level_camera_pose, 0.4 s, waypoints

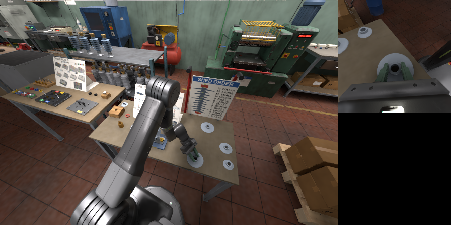R 174 739 315, 50 71 -50, -71 0 -71, 34. Base. Head -62 45. Camera 763, 0 71 71, 100 0 0
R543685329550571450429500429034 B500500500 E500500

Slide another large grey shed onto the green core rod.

R541670331549571450429500430026
